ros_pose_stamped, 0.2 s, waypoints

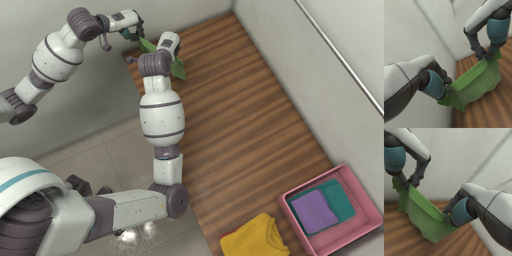R 719 -112 221, 27 6 -96, 94 18 27, 0, tips 22 47 154, 31 66 156, 6 65 155. L 726 51 222, 27 -8 -96, -91 30 -28, 0, tips 22 -46 154, 32 -65 156, 6 -63 155. Base. Camera 208 -502 1148, 28 17 -94, 50 -87 0
right_pose: {position: {x: 0.7193, y: -0.1116, z: 0.2211}, orientation: {x: 0.631, y: 0.763, z: 0.109, w: 0.086}}
right_gripper: {position: 0.0000}
right_thumb: {thumb_x: 0.0218, thumb_y: 0.0465, thumb_z: 0.1541}
right_index: {index_x: 0.0315, index_y: 0.0659, index_z: 0.1560}
right_middle: {middle_x: 0.0060, middle_y: 0.0652, middle_z: 0.1547}
left_pose: {position: {x: 0.7264, y: 0.0514, z: 0.2216}, orientation: {x: -0.582, y: 0.801, z: -0.112, w: 0.085}}
left_gripper: {position: 0.0000}
left_thumb: {thumb_x: 0.0217, thumb_y: -0.0461, thumb_z: 0.1536}
left_index: {index_x: 0.0320, index_y: -0.0649, index_z: 0.1557}
left_middle: {middle_x: 0.0062, middle_y: -0.0633, middle_z: 0.1547}
base: {forward: 0.0000, left: 0.0000, turn_left: 0.000}

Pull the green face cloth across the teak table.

right_pose: {position: {x: 0.7364, y: -0.1220, z: 0.2379}, orientation: {x: 0.621, y: 0.768, z: 0.124, w: 0.094}}
right_thumb: {thumb_x: 0.0250, thumb_y: 0.0821, thumb_z: 0.1383}
right_index: {index_x: 0.0288, index_y: 0.0414, index_z: 0.1451}
right_middle: {middle_x: 0.0063, middle_y: 0.0545, middle_z: 0.1491}
left_pose: {position: {x: 0.7394, y: 0.0427, z: 0.2391}, orientation: {x: -0.588, y: 0.794, z: -0.125, w: 0.093}}
left_thumb: {thumb_x: 0.0255, thumb_y: -0.0799, thumb_z: 0.1390}
left_index: {index_x: 0.0280, index_y: -0.0407, index_z: 0.1448}
left_middle: {middle_x: 0.0063, middle_y: -0.0534, middle_z: 0.1488}
base: {forward: -0.0001, left: 0.0000, turn_left: 0.000}
